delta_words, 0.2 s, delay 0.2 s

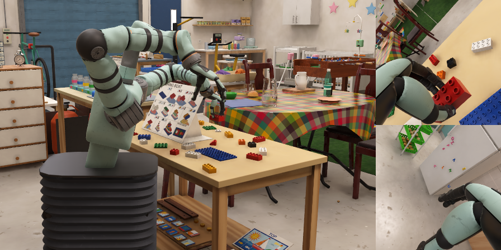R 67 222 1437, 0 100 0, 93 0 -37, 81, tips 13 -10 103, 18 89 104, 3 90 105. L 134 388 2013, 0 100 0, -80 0 -60, 26, tips 12 -18 104, 17 -57 105, 3 -57 105. Base. Camera 563, 0 21 98, 100 0 0

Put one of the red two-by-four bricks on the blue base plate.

R left 1 tipaway 0t500500500i500500500 L left 10 down 86 away 1 cw 1 close 15t501480494i500513496m501507498 B500500500
